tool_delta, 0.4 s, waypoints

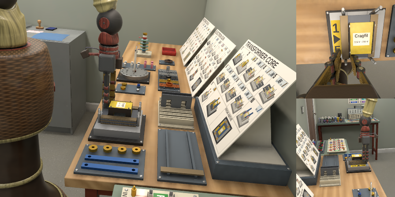R -110 421 892, 0 100 -1, -4 -1 -100, 27. Base. Camera 498, 4 41 91, 100 -9 0

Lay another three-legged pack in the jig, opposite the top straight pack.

R509493458495494493540 B500500500
